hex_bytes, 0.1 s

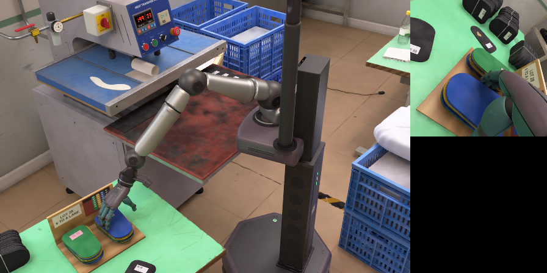R -377 1223 1217, -1 100 -1, -71 -1 -70, 96, tips 15 -18 120, 21 111 121, 4 111 123, -13 112 118, -28 110 99. Base. Camera 1296, -3 58 82, 100 5 0

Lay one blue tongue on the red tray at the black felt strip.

8048468327ED806804000800800800800800800800800800800800800800800800800800800
